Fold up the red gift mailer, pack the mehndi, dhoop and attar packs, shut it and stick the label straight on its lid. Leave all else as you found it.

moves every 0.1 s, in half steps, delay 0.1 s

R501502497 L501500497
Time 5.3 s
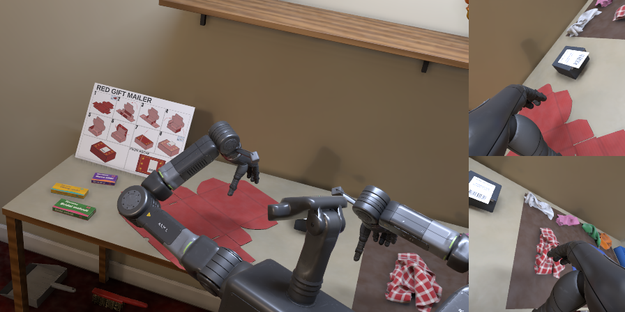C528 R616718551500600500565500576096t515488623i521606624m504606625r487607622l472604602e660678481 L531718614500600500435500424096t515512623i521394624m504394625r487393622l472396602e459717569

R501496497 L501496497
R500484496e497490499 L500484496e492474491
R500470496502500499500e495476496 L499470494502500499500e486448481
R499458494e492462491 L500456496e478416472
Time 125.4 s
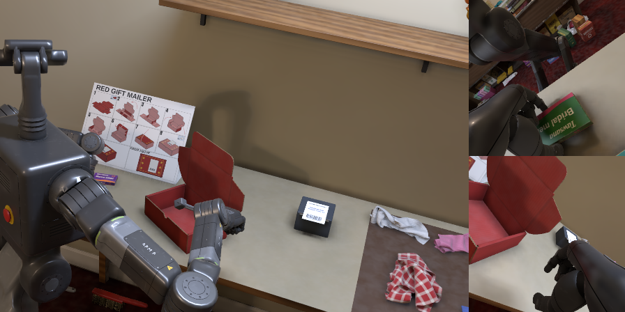C528 R519735570509598519541479589023t515521624i515573625m506544574r490540566l478539559e500696461 L396769634501600500526500597036t515488624i515419625m506456574r490460566l479461559e330713659

Lt500501500i500501500
Lt500496500i500504500
Lt501491499i501508499m500500497r500499498l500500498
L500500500t501488499i501511499r500500497
L500494500m500500497r500500497l501500497
L501484502t501488499i501512499m500500497r500500497
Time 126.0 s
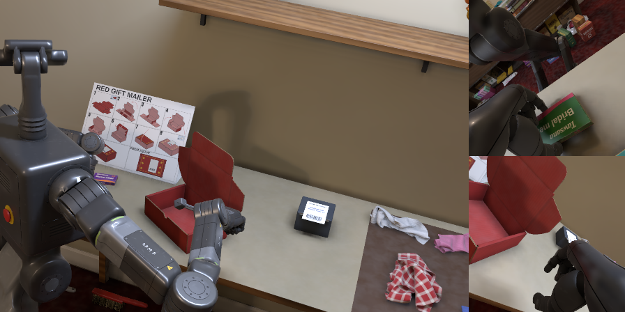C528 R519736570509598519541479589023t515521624i515573625m506544574r490540566l478539559e500696461 L396769634501600500526500597034t515487624i515420625m506456571r490460563l479461557e330713660

L501470502m500500497r500500497l501499498
L500456500m500500497r500500497l500499498
L500448500m500500497r500500497l500500498
L500450500m500500497l500500498
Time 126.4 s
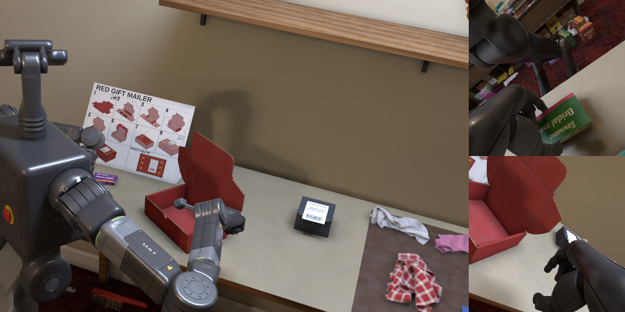C528 R519736570509598519541479589023t515521624i515573625m506544574r490540566l478539559e500696461 L396761634501600500526500597033t515487624i515421625m506456568r491460560l479460554e330710661

L500468500m500500497r500499498l500499498
hold
Lm500499498r499499499l500499498
hold
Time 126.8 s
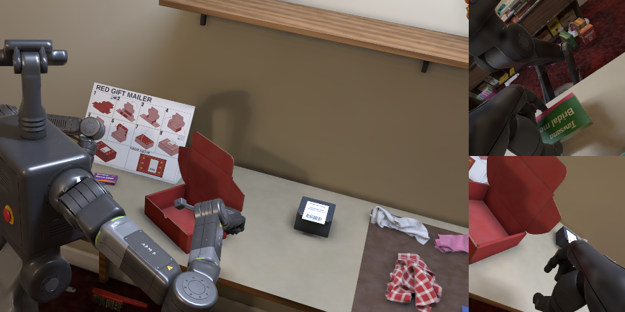C528 R519736570509598519541479589023t515521624i515573625m506544574r490540566l478539559e500696461 L396755634501600500526500597034t515487624i515421625m506456564r490459557l479459552e330708662

Lr499499499
hold
L502484499
L502452499500498500500r500498499
L519430500501484502500
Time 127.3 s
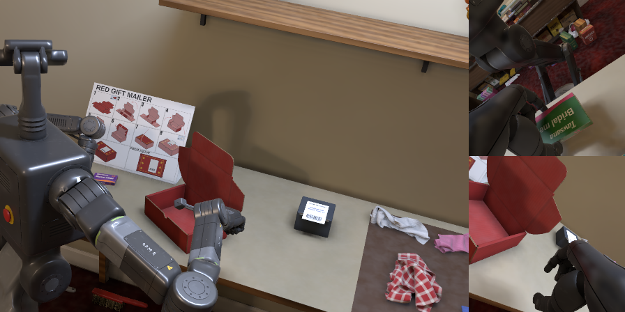C528 R519736570509598519541479589023t515521624i515573625m506544574r490540566l478539559e500696461 L396751634501600500525500597034t515487624i515421625m506455563r490458556l478459551e330707662

L550428497499460503500
L577446494498440501500
L591474495500428500500
L597494496500424500500
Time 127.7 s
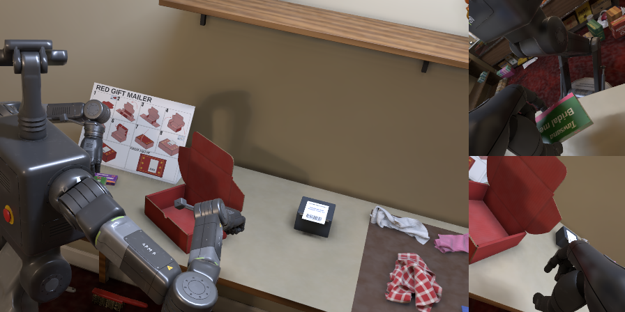C528 R519736570509598519541479589023t515521624i515573625m506544574r490540566l478539559e500696461 L410739633499600500487500599034t515487624i515421625m506455563r490457556l478459551e337708665

L599502497502422499500
L599504497502420499500
L598502495501422497500
L600502494501422497500
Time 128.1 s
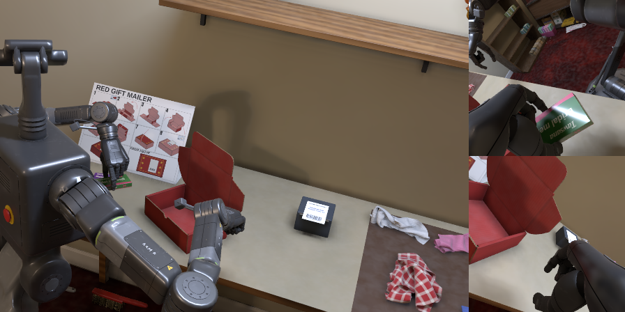C528 R519736570509598519541479589023t515521624i515573625m506544574r490540566l478539559e500696461 L431739632499600500436499576034t515487624i515421625m506455563r490457556l478459551e345712665

L600502494502422499500
L601502496502420499500
L601502496502420496500
L598502495503422498500
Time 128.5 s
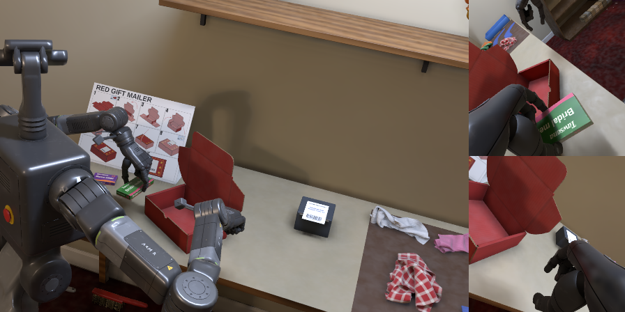C528 R519736570509598519541479589023t515521624i515573625m506544574r490540566l478539559e500696461 L454739631499600499403499523034t515487624i515421625m506455563r490457556l478459551e361718664

L597502496502422499500
L599500497502420499500
L598502495503422498500
L597514496503424498500
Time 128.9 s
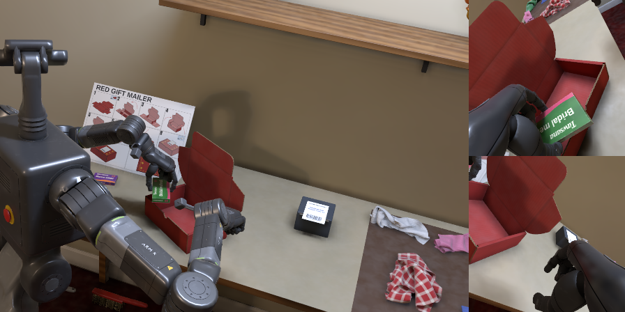C528 R519736570509598519541479589023t515521624i515573625m506544574r490540566l478539559e500696461 L473738630499600499404499473034t515487624i515421625m506455563r490457556l478459551e385722657

L592538497503426501500
L573572497503440501500
L538608497503466501500e520536457
L512618500502486499500e486540474
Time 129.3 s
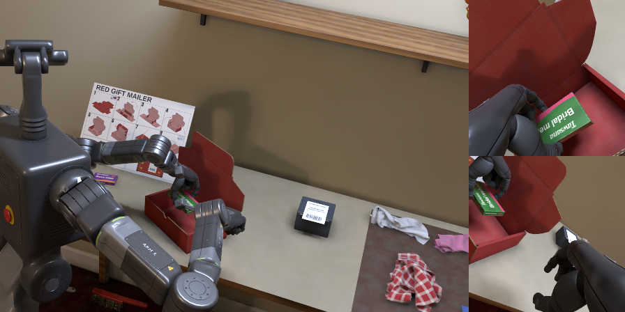C528 R520736570509598519541479589023t515521624i515573625m506544574r490540566l478539559e500696461 L488752629499600499422499437034t515486624i515421625m506455563r490457556l478459551e400727646

L499600503e478534483
L497570502e482522490
L497542502
L498522501t500494500i501506500
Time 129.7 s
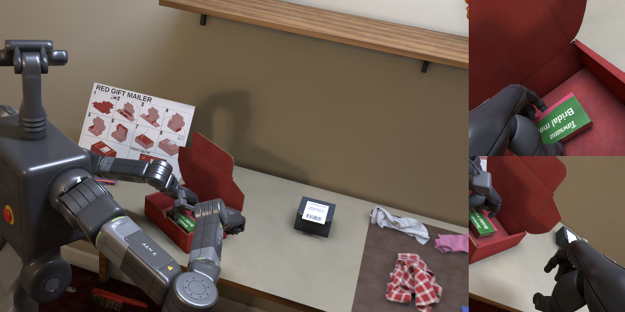C528 R519736570509598519541479589023t515521624i515573625m506544574r490540566l478539559e500696461 L488767629500600500424500436034t515487624i515421625m506455563r490457556l478459551e396732643

Lt500499500i500501500
Lt500501500i500499500
Lt500502500i500499500
Lt500502500i500498500
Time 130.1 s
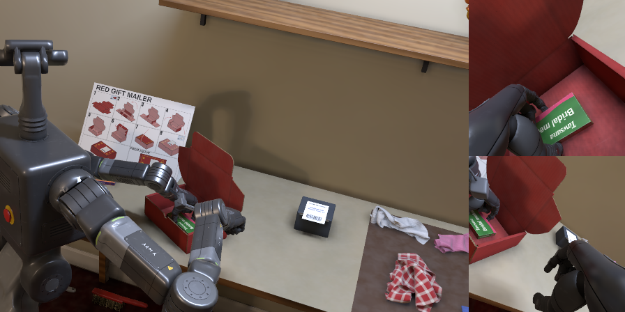C528 R519736570509598519541479589023t515521624i515573625m506544574r490540566l478539559e500696461 L488768629500600500424500436037t515489624i515419626m506455563r490457556l478459551e396733643

Lt500502500i500497500
Lt500505500i500494500m500501504r500502503l500500502
Lt500504500i500496500m500502507r500501503l500501503
Lm500501507r500502506l501502506
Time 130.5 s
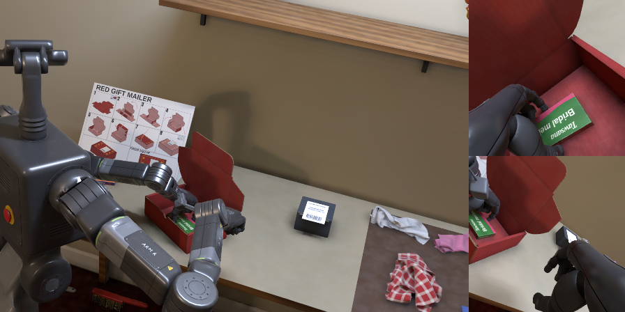C528 R519736570509598519541479589023t515521624i515573625m506544574r490540566l478539559e500696461 L488768629500600500424500436043t515493624i515414626m506457568r490458559l478459553e396733643

Lm500500506r500500504l500501503
Lm500499504r500500502
Lr500500502l500500502
hold
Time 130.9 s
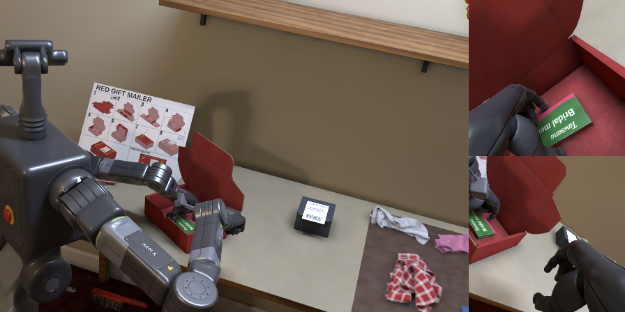C528 R519736570509598519541479589023t515521624i515573625m506544574r490540566l478539559e500696461 L488768629500600500424500436044t515494624i515414626m506456573r490459563l478460557e396733643

Lm500500501r500500502
Lr500500502l501500502
hold
hold
L496502500r500501501
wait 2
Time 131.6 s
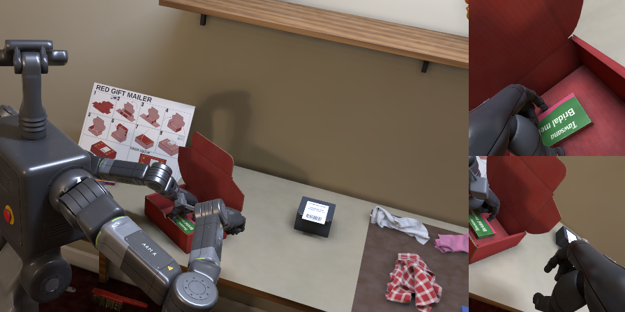C528 R519736570509598519541479589023t515521624i515573625m506544574r490540566l478539559e500696461 L488768629500600500424500436044t515494624i515414626m506456574r490459566l479460559e396733643

hold
L498488501l500501500
L498468501
L499436503
